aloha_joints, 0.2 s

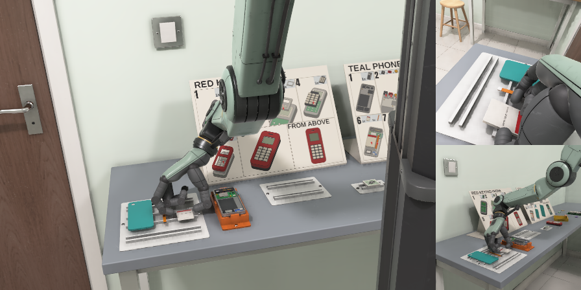R joints 65 23 49 38 -94 -83, 364 -302 807, -17 40 -90, 92 38 0, 26, tips 22 25 129, 22 88 130, 7 52 89, -13 48 80. Torso joints 792. Base. Camera 8 562 1350, 27 -89 -37, -96 -26 -6
[1.129, 0.399, 0.856, 0.666, -1.649, -1.454, 0.23, 0.022, 0.025, 0.129, 0.022, 0.088, 0.130, 0.007, 0.052, 0.089, -0.013, 0.048, 0.080, 0.792, 0.000, 0.000, 0.000]

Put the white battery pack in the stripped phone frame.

[1.129, 0.398, 0.860, 0.666, -1.650, -1.453, 0.18, 0.022, 0.030, 0.129, 0.023, 0.083, 0.130, 0.007, 0.052, 0.089, -0.013, 0.048, 0.080, 0.792, 0.000, 0.000, 0.000]
